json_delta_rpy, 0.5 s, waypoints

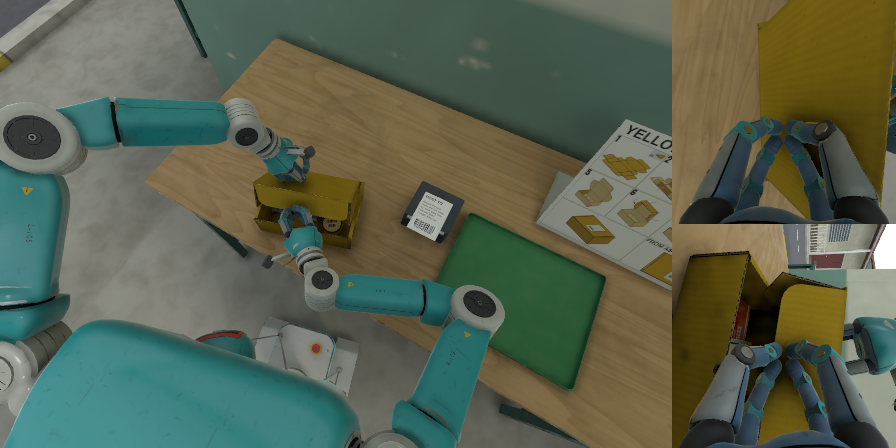R 447 23 936, 76 58 -27, 58 -45 68, 10, tips 0 -12 124, 12 0 123, 0 12 123, -12 0 123. L 544 35 958, 16 -34 -93, -71 -69 13, 10, tips 0 11 123, 11 0 123, 0 -12 123, -10 0 122. Base. Camera 178 -185 1632, 36 14 -92, 27 -96 -4

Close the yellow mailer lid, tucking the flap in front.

{"right": {"position": {"x": -5.1, "y": -0.4, "z": -21.9}, "rotation": {"roll": 2.1, "pitch": -2.7, "yaw": -0.3}, "thumb": {"thumb_x": 0.0, "thumb_y": -0.1, "thumb_z": 0.0}, "index": {"index_x": -0.5, "index_y": 0.0, "index_z": 0.6}, "middle": {"middle_x": 0.0, "middle_y": -0.5, "middle_z": 0.7}, "ring": {"ring_x": -3.6, "ring_y": 0.0, "ring_z": 1.5}}, "left": {"position": {"x": -5.8, "y": 0.2, "z": -15.1}, "thumb": {"thumb_x": 0.0, "thumb_y": 0.3, "thumb_z": 0.8}, "index": {"index_x": 1.2, "index_y": 0.0, "index_z": -0.1}, "middle": {"middle_x": 0.0, "middle_y": -0.4, "middle_z": 0.3}, "ring": {"ring_x": -5.0, "ring_y": 0.0, "ring_z": 2.0}}}
